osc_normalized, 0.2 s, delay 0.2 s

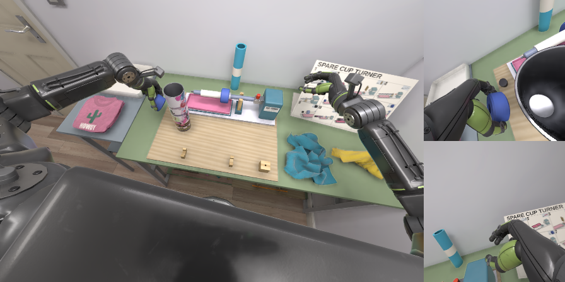R 616 -209 991, 44 71 -55, 89 -41 19, 29, tips 15 25 125, 24 68 126, 6 69 125, -10 41 66, -21 39 59. L 477 359 887, -19 -12 -97, -95 -23 21, 61, tips 16 -9 125, 24 -86 126, 7 -84 125, -10 -43 56, -22 -42 50. Base. Head 14 62. Camera 86 17 1399, 46 12 -88, 25 -97 0

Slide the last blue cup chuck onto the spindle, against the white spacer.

[0.000, 0.000, 0.000, 0.000, 0.000, 0.000, 0.40, 0.000, 0.000, 0.000, 0.000, 0.000, 0.000, 0.000, 0.000, 0.000, 0.000, 0.000, 0.000, 0.000, 0.000, 0.000, 0.159, -0.073, -0.018, -0.220, -0.007, 0.026, 0.05, 0.000, 0.000, 0.000, 0.000, 0.000, 0.000, 0.000, 0.000, 0.000, 0.000, 0.000, 0.000, 0.000, 0.000, 0.000, 0.000, 0.000, 0.000, 0.000, 0.000]
